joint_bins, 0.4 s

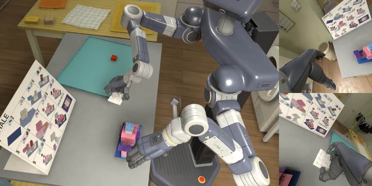R joints 2 101 -101 93 69 -97 120, 466 13 136, -1 0 -100, 86 -50 -1, 36, tips 16 13 111, 16 81 113, 6 45 63, -11 42 56, -22 41 51. L joints 89 82 -48 108 85 -97 13, 391 405 281, 0 0 -100, -100 0 0, 96, tips 15 12 123, 21 -106 124, 4 -106 125, -13 -107 122, -28 -104 102. Torso joints 544. Base. Camera 508 794 1034, -13 -66 -74, -99 13 5

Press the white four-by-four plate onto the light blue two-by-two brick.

74 128 132 90 131 123 114 55 128 128 128 128 128 128 128 128 128 128 128 128 128 128 128 128 128 128 128 128 128 128 255 128 128 128 128 128 128 128 128 128 128 128 128 128 128 128 128 128 128 128
